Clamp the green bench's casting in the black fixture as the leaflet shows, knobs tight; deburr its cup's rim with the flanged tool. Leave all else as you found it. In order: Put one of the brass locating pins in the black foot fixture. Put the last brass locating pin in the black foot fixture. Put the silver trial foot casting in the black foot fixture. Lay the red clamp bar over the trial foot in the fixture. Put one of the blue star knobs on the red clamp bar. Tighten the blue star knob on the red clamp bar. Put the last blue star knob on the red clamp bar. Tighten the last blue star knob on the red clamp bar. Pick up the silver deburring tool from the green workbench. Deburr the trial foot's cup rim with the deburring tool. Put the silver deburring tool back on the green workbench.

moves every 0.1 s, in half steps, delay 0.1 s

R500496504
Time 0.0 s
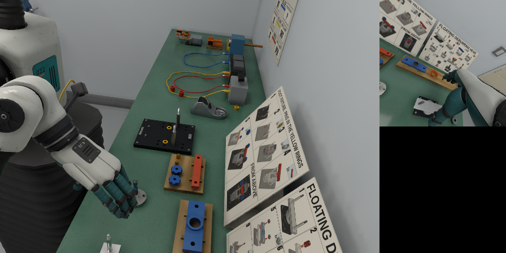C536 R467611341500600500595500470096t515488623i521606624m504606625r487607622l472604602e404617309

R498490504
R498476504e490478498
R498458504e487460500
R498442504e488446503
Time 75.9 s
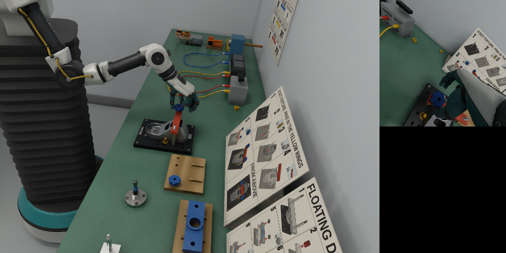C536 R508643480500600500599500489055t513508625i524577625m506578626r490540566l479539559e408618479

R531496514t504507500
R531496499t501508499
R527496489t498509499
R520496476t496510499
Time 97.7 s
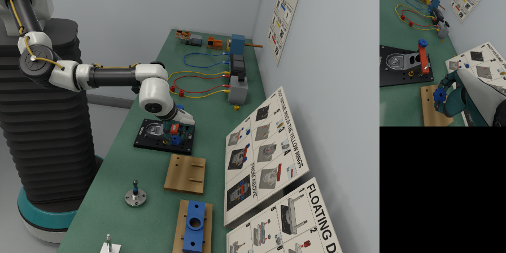C536 R502637431500600499560501580030t515521624i524567626m507566625r490543556l478542551e411588430

R493472585502428501500
R493482585500430500500
R495492582500434500500
R495510564500448500500
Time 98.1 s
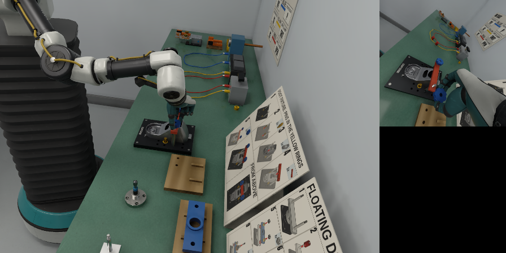C536 R501635446501600499519500598030t515521624i524567626m507566625r490543556l478542551e421590440

R495524544501466503500
R494520522501482503500
R496506509
hold
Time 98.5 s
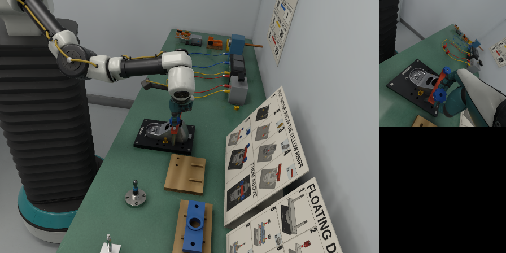C536 R501639450500600500507500600030t515521624i524567626m507566625r490543556l478542551e426591447

hold
hold
R497496505497502501500
R499498506498502504500
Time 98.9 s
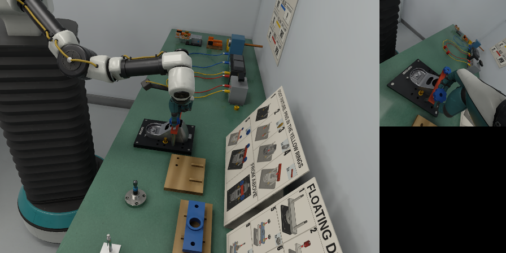C536 R501639450500600500508501600030t515521624i524567626m507566625r490543556l478542551e426591447

R499500506498500504500
R500500504
R499502502t501518496m499494498
R498502504
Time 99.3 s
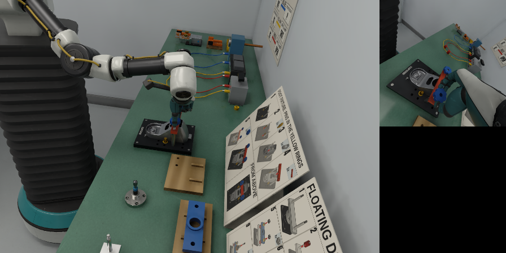C536 R501640451498600499508501600030t515521624i524567626m506566625r490543556l478542551e428591449

R496502503
R496502503
hold
hold
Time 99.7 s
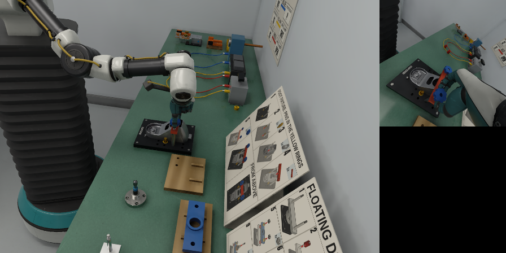C536 R501641451498600499508501600030t515521624i524567626m506566625r490543556l478542551e428591449

R497496501
hold
hold
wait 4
R496498500
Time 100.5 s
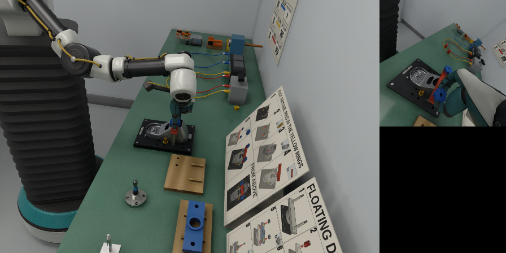C536 R501641451498600499508501600030t515521624i524567626m506566625r490543556l478542551e428591449

R496502500t500517496m501494499
R495506502
R496508503500506500500
R497504501498540499500
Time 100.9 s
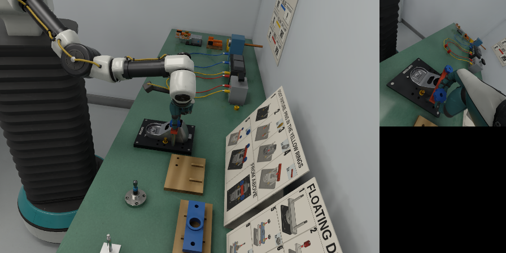C536 R501643451498600499509501600031t514522624i524567626m507567626r490543556l478542551e428591449

R498500499498576499500
R496496498500598500500
R498496499503604499500
R498496499501602498500
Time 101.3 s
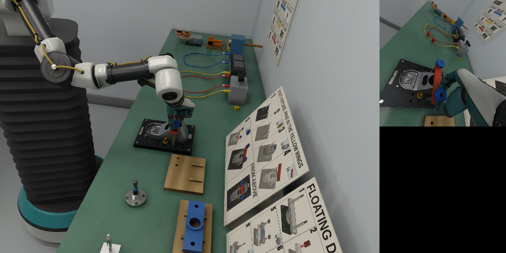C536 R501643450497600500560502580031t513522624i524567626m507567626r490543556l478542551e411597438

R498496499501600498500t504517496m499492497
R497496501500598500500
R497496501500602500500
R497496501498606499500
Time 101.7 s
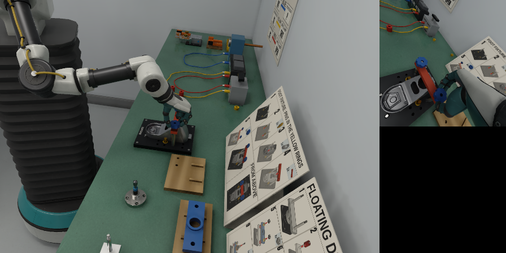C536 R501643450498600502596502527030t513522624i524567626m506567626r490543556l478542551e400603437

R497496501499586497500
R497496501499550497500
Rt505517496i499489497
hold
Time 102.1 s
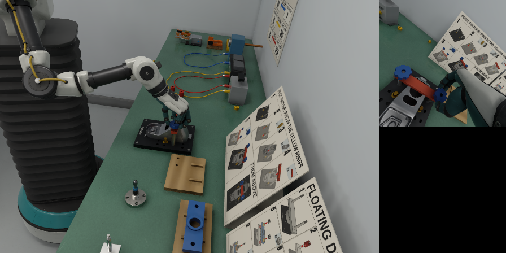C536 R501643450500600503599500488030t514522624i524567626m506567626r490543556l478542551e398609444

hold
Rt502513497i498492498m500495498
Rt500504499i499497499m500498499
Rt499499500i500501500m500501500
Rt500497500i500503500m500503500
Rt500495500i500505500m500505500
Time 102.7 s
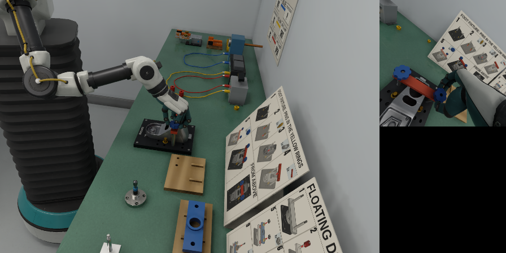C536 R501643450500600503599500488033t515520624i524569626m506568626r490543556l478542551e398609444

Rt500492500i500510500m500511500r500498503l500498504
Rt500496500i500507500m500508500r500497504l500499503
Rt501500500m500504500r500498507l501498506
R502496501l501500503
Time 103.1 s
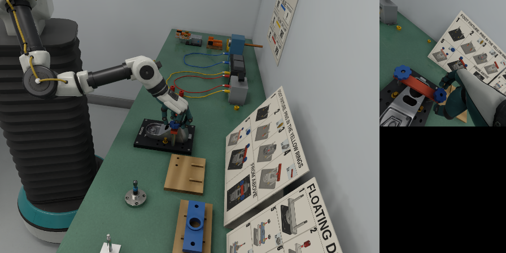C536 R501643450500600503599500488049t514514624i524578626m506578626r490541559l478540554e398609444

R509498500496500500500r500499503l500500503
R519498502494500499500r500500502l500500502
R521498512r500500502
R521496521r500500502
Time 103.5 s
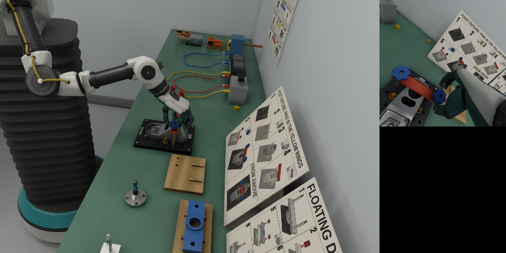C536 R504643450500600500599500488051t514512624i524578626m506577626r490540564l478540558e401611448

R525496523t501505500r500500502l501500501
R532496517t502508500
R536496503t501511500
R535496492t499514500
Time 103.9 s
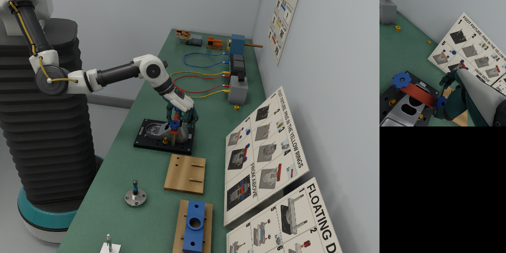C536 R508643453500600500599500488055t517507624i524578626m506577626r490540566l479540559e406611454

R527498475t496515500
R516498466t493515499
R499498460t490509499
R484496464t489501499
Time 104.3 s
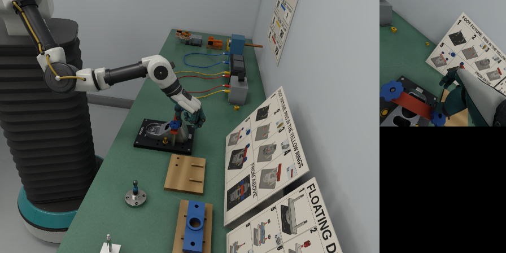C536 R513643450500600500599500488037t521526624i524578626m506577626r490540566l479540559e409609452

R472498476t492495500
R466498488t495490501
R463498503t498488501
R466498515t501488501
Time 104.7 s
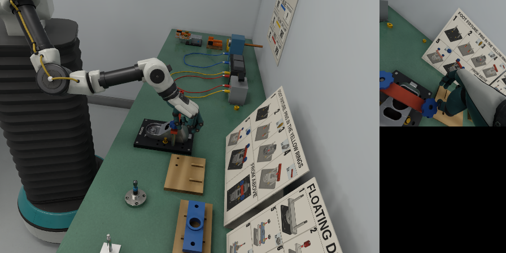C536 R508643445500600500599500488038t508525623i524578626m506577626r490540566l479540559e404608446

R475498526t504488501
R485498533t507490501
R498496537t509494501
R510496536t510498501
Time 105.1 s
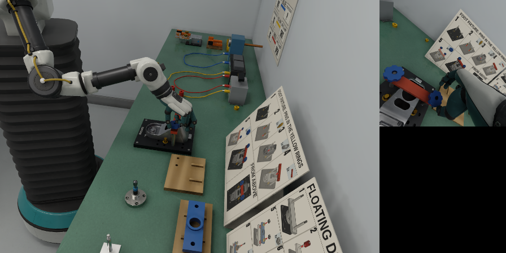C536 R504643449500600500599500488053t511510624i524578626m506577626r490540566l479540559e401610448

R522496528t508502501
R530498516t505506501
R532496502t502507500
R529496489t499509500
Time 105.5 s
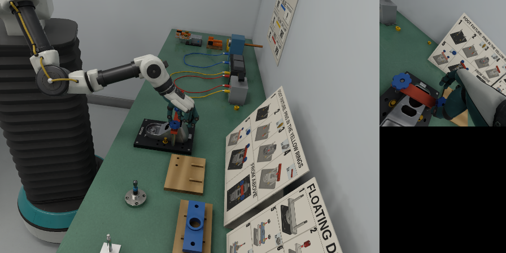C536 R509643453500600500599500488055t521508625i524578626m506577626r490540566l479540559e406611454

R524496478t497511499
R514496469t494511499
R500496462t492509499
R485498462t490503500
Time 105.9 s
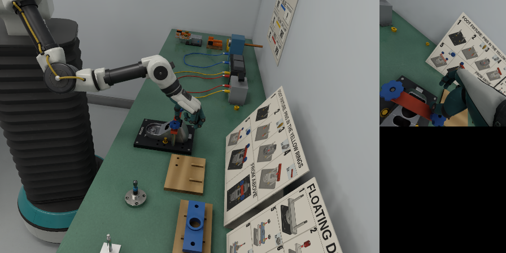C536 R513643450500600500599500488042t525521624i524578626m506577626r490540566l479540559e409609453

R470502470t488497501
R462502482t487491501
R459502498t490487501
R462500515t495484502
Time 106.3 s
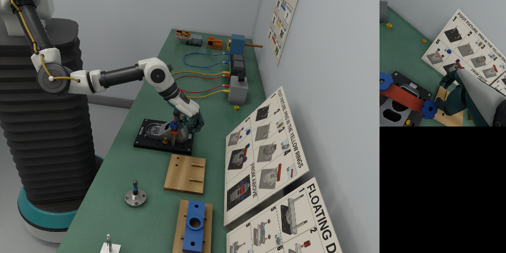C536 R508643444500600500599500488038t509525623i524578626m506577626r490540566l479540559e404608446

R472498527t500486501
R484498534t504490501
R499498535t506495501
R512498532t506499501
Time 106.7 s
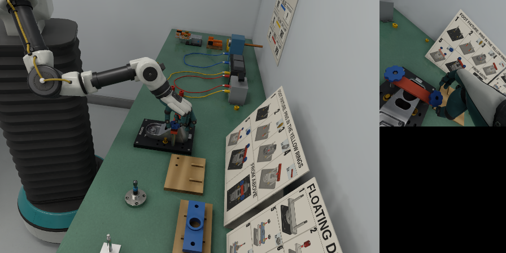C536 R504643450500600500599500488053t510510624i524578626m506577626r490540566l479540559e401611448

R522496524t505502500
R528498515t505506500
R532496502t504509500
R531496490t502512500
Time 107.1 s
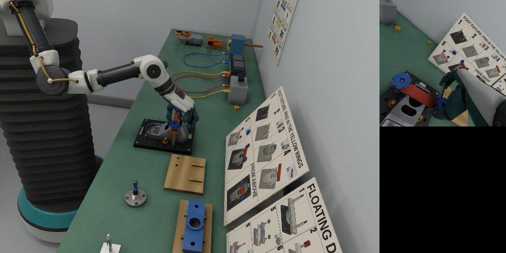C536 R508643453500600500599500488058t516505625i524578626m506577626r490540566l479540559e406611454

R526496477t499515499
R518496466t495517499
R503498461t492513499
R485498460t490507499
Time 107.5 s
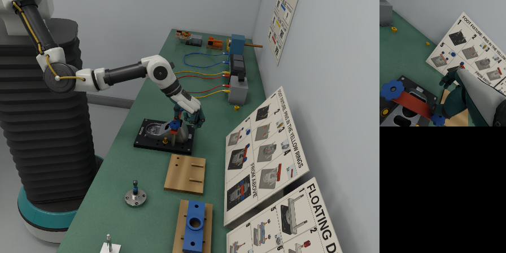C536 R513643450500600501599500488042t525521624i524578626m506577626r490540566l479540559e409609453

R470498470t488499500
R462500482t490493501
R461500499t492488502
R465500514t496485502
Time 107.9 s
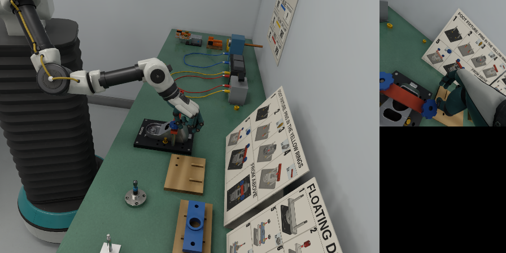C536 R508643445500600500599500488035t509528622i524578626m506577626r490540566l479540559e404608446

R472500527t501485502
R482500534t505487501
R497498536t508491501
R511496534t509497501
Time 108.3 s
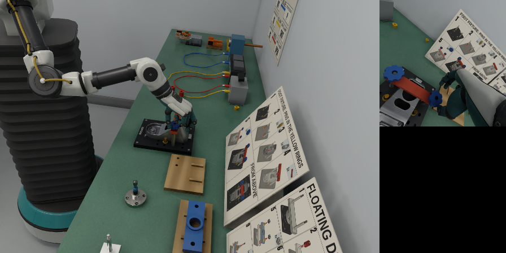C536 R504644449500600500599500488051t508512624i524578626m506577626r490540566l479540559e401611448

R521496525t508501501
R528498515t506505500
R532498502t504508500
R531498490t501510500
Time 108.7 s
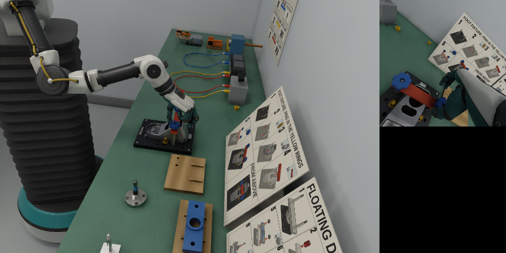C536 R508643453500600500599500488057t518506625i524578626m506577626r490540566l479540559e406611454

R524498476t498512500
R514498469t494513499
R506496472t492512499
hold
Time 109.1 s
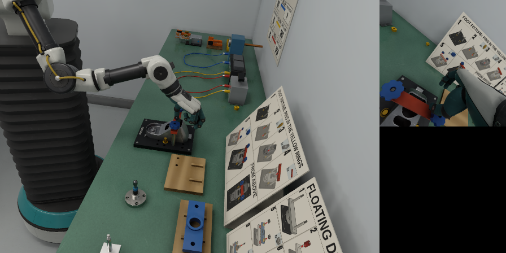C536 R513643450500600500599500488040t524522623i524578626m506577626r490540566l479540559e410609454

Rt488500500
Rt489496500
Rt490493501
R494500499t493490501
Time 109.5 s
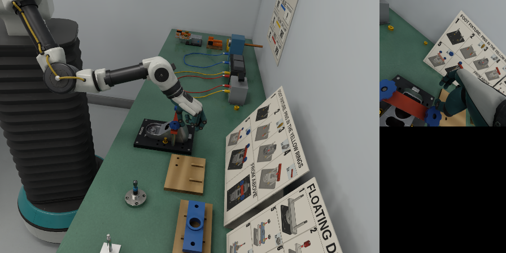C536 R513643449500600500599500488036t514526623i524578626m506577626r490540566l479540559e410609453

Rt496488501
R487502490t498487501
R481502480t500486501
R470502479t502485501
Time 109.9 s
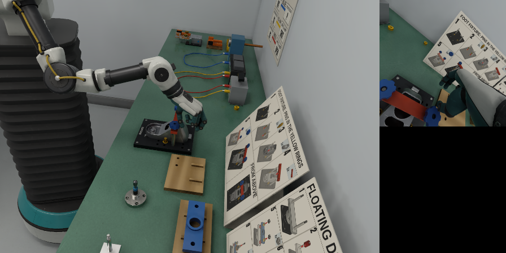C536 R513643448501600500599499488038t510524623i524578626m506577626r490540566l479540559e409609451

R462504487t503483501
R460502501t505483501
R463502514t507486501
R473498525t507492501
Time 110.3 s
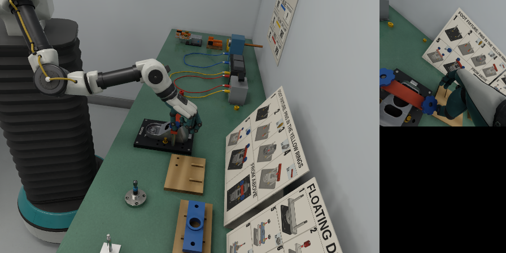C536 R506644446500600500599500488055t511508624i524578626m506577626r490540566l479540559e403609446

R483498532t507499501
R496498531t503505501
R508498530t500509500
R520496523t498509500
